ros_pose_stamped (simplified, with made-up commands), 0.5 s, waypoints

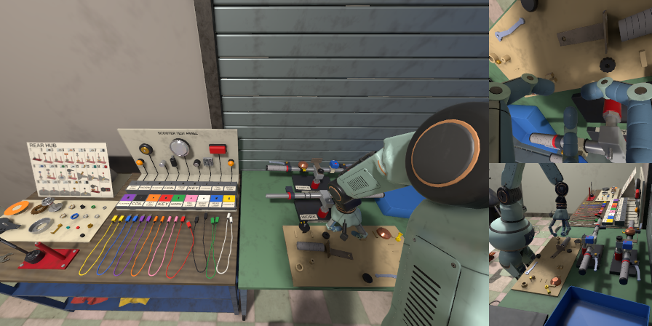R 372 -199 135, -2 -37 -93, 85 48 -21, 33, tips 0 -30 135, 19 11 132, -19 11 132. Base. Camera 57 207 740, 77 -2 -64, -3 -100 0
pose: {position: {x: 0.3725, y: -0.1990, z: 0.1348}, orientation: {x: 0.482, y: 0.856, z: -0.169, w: 0.083}}
gripper: {position: 0.0331}
thumb: {thumb_x: 0.0000, thumb_y: -0.0298, thumb_z: 0.1348}
index: {index_x: 0.0192, index_y: 0.0113, index_z: 0.1320}
middle: {middle_x: -0.0187, middle_y: 0.0109, middle_z: 0.1316}
base: {forward: 0.0000, left: 0.0000, turn_left: 0.000}

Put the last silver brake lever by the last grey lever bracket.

pose: {position: {x: 0.2765, y: -0.3190, z: 0.0865}, orientation: {x: 0.701, y: 0.712, z: -0.027, w: 0.013}}
gripper: {position: 0.0329}
thumb: {thumb_x: 0.0000, thumb_y: -0.0242, thumb_z: 0.1324}
index: {index_x: 0.0213, index_y: 0.0117, index_z: 0.1329}
middle: {middle_x: -0.0212, middle_y: 0.0125, middle_z: 0.1321}
